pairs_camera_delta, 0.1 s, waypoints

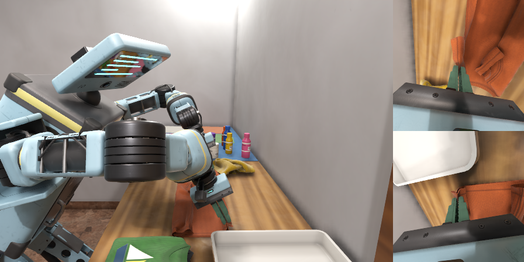R 84 252 760, 44 87 20, -90 44 8, 3. L 52 136 1013, 40 90 16, -91 39 10, 5. Base. Camera 455, 2 -98 -22

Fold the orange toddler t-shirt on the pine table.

R: position x=-4 y=+2 z=+0 rotation rx=+0.0 ry=+1.1 rz=-4.7 grip=-3 | L: position x=-20 y=+14 z=+3 rotation rx=-1.2 ry=-3.4 rz=-4.5 grip=+1 | base forward=+0 left=+0 turn_left=+0.0
